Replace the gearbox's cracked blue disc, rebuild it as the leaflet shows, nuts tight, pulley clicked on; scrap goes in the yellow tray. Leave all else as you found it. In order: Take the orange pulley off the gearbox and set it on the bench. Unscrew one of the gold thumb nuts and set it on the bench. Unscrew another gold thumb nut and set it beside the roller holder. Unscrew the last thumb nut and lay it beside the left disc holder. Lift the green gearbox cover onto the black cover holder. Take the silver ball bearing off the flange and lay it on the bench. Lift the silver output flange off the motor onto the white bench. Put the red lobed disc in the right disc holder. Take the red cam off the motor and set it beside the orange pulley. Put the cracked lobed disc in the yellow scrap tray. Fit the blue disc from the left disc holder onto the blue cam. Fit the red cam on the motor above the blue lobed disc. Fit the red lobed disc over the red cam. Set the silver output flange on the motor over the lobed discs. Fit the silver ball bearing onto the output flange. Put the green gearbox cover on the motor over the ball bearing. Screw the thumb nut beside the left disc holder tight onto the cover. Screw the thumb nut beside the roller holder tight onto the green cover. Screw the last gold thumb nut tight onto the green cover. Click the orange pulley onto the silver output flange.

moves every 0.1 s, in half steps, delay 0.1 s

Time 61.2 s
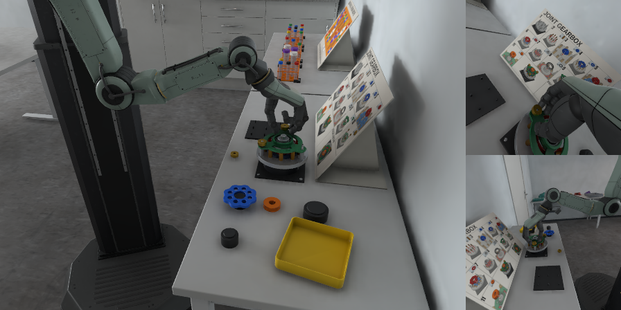C533 R534622479501600500599499513030t518534648i531586651m508579650r487548580e421587474

R501502546t501499500i499489499
R516504535i499492499
R527502515i500499500m501492498
R532498489m500496499
R525500467i500502500m500499500
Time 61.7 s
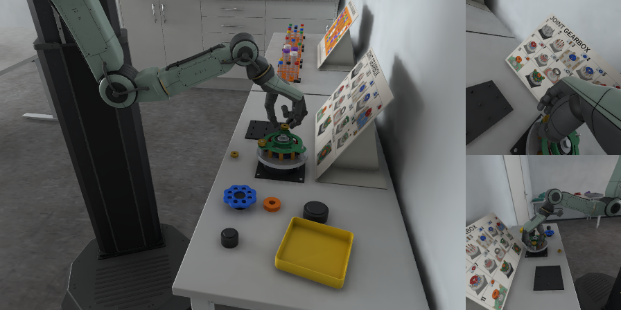C533 R536622488500600500599500513027t519532648i530577650m508580650r487548580e424586476

R509500457m500501500
R493500453t495505499i500501500
R481500468t494508499
R469502490
R467500514t500501500
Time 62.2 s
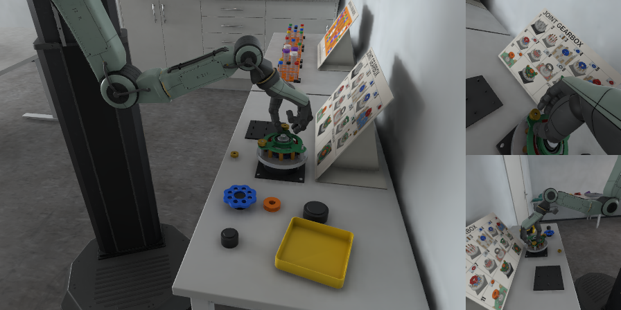C533 R536622478500600500599500513028t519532648i531579650m508579649r487548580e424586474

R473500532t501499500
R487502544i500492499
R501502546i499489498m500499500
R514504534i499492499m500494499
R527502515i500499500m500492499
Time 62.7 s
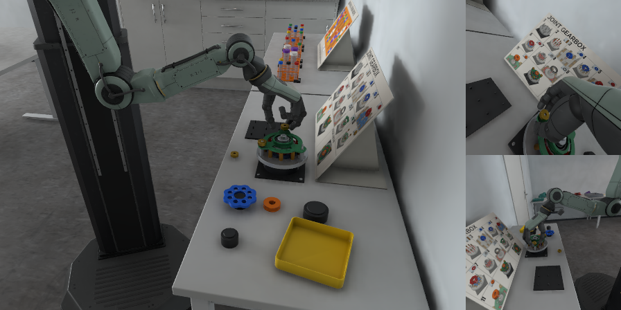C533 R533622485500600500599500513031t519533648i531579650m508585651r487548580e420587475

R532498489i500502500
R525500467i500503500m500499500
R509500457m500501500
R493500453m500502500
R481500468t493508499
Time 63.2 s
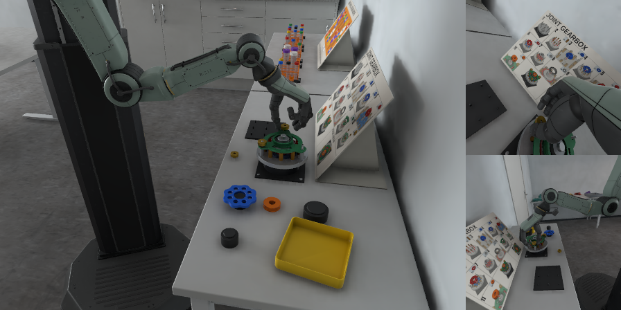C533 R538622482499600500599501513034t524526649i531579650m508578650r487548580e426586474

R469502490t498504499
R467500514t500501500
R473500532
R487502544i500492499
R501502546i500489499
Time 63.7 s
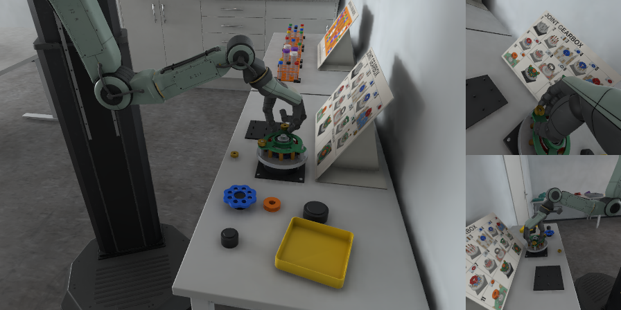C533 R533621481501600500599499513032t519533648i531588651m508581650r487548580e420587474

R514504534i499492499m501494499
R528502513i500499500m500492498
R532500488i500502500
R525500467m500499500
R508498459m500501500
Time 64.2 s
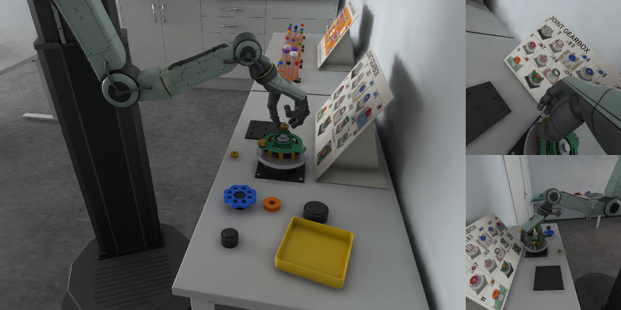C533 R537622486500600500599500513027t520532649i531578650m508578649r487548580e425586475

R495498455
R481500470t497508499m500501500
R469502490
R467500514t500501500
R473500532t501499500
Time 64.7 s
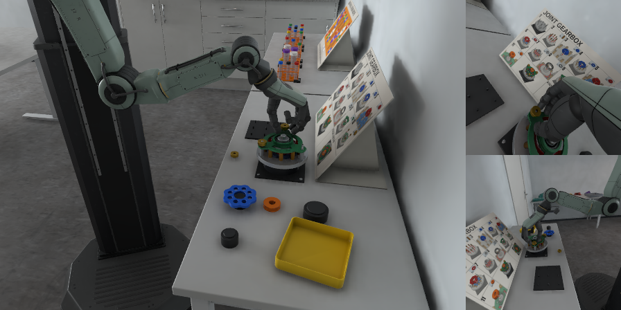C533 R535622478500600500599500513027t519534649i531581650m508579649r487548580e422587474

R485502544i499493499
R501502544i499490499
R516504533i499494499
R528504513i500499500m500492498
R532500488i500502500
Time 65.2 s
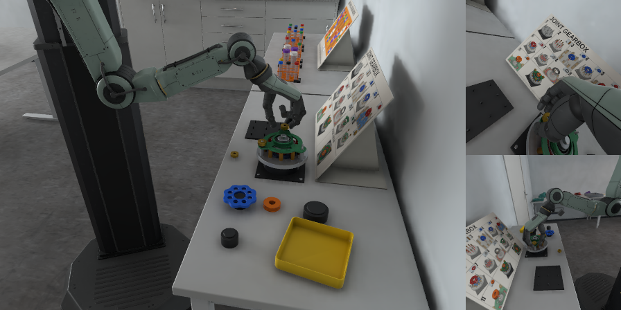C533 R534622487500600500599500513028t519533649i531578650m508581650r487548580e422587476

R525500465m500499500
R509498457m500501501
R495498455t496506499m500502501
R481500470t497508499
R467502492
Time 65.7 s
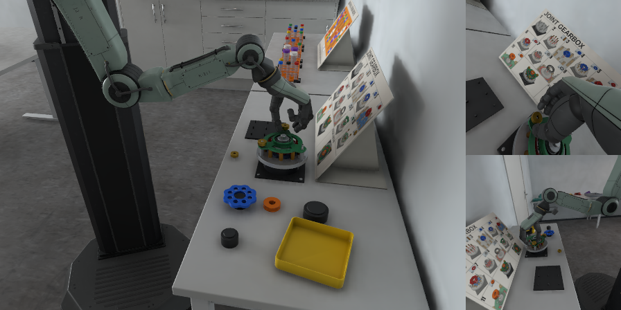C533 R538621480500600500599500513030t520530649i531580650m508579650r487548580e426586474

R467500514t500501500
R473500532t501499500
R487502544i500492499
R500502541i499490498m500498499
R509502513i499494499m500492498
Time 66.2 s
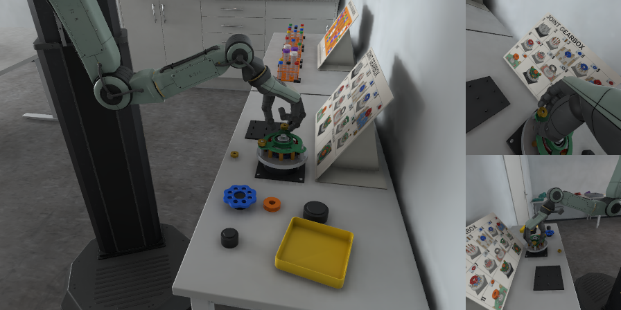C533 R533621484501600500599499513033t519533649i531583651m508586652r487548580e420587475

R517500482i500499500m500492498
R514498479i500501500m500493498
R505498489i500502500
Rm500501500
hold
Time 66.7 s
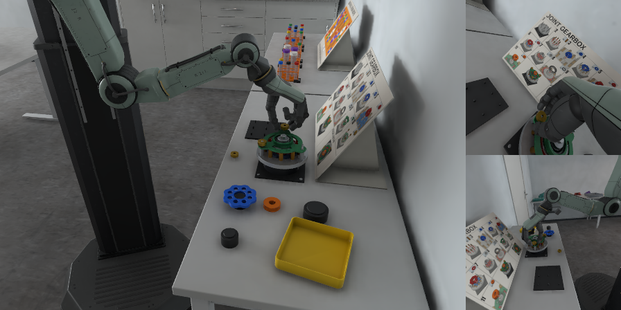C533 R535621483500600500599500513026t520533649i531579650m508577649r487548580e423587475

hold
hold
Rt500503500i500498500m500497500
Rt500505500i500496500m500496500
R500500502500498500500m500496500
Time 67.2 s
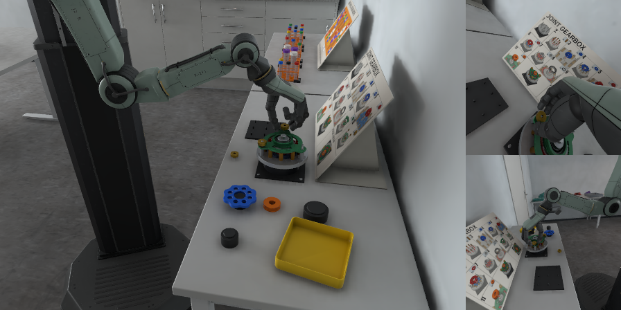C533 R535621483500600500599500513027t520533649i531579650m508579649r487548580e423587475

Rt500504500i500496500m500496500
R500500500500498500500t500499500i500496500m500501500
R500500500500498500500i500496500
R500500500500498500500t500505499i500499500m500498499
R498498500t501513497i499497498m500494498r500500497
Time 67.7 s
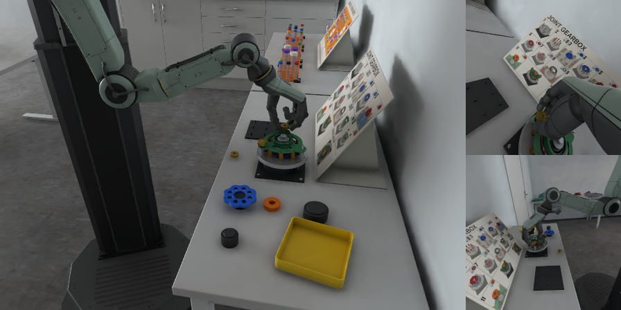C533 R535621483500600500599500515021t519535649i531574650m508577650r487548580e423587475

Rt501512497r500500496
R500496500t501512497i499495498m500493498
Ri499494499r500500496
hold
Rr500500497
